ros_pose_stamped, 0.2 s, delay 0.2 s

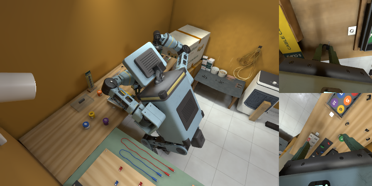R 433 -416 1006, 0 1 -100, 62 78 1, 110. L 372 -44 818, 0 0 -100, -36 -93 0, 22. Base. Camera -191 766 1827, 39 -58 -72, -82 -58 3
right_pose: {position: {x: 0.4332, y: -0.4158, z: 1.0055}, orientation: {x: 0.329, y: 0.944, z: 0.006, w: 0.000}}
right_gripper: {position: 0.1100}
left_pose: {position: {x: 0.3721, y: -0.0435, z: 0.8180}, orientation: {x: -0.983, y: 0.182, z: -0.001, w: 0.002}}
left_gripper: {position: 0.0220}
base: {forward: 0.0000, left: 0.0000, turn_left: 0.000}

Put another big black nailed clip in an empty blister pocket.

left_pose: {position: {x: 0.3771, y: -0.0331, z: 0.8683}, orientation: {x: -0.967, y: 0.254, z: -0.001, w: 0.002}}
left_gripper: {position: 0.0180}
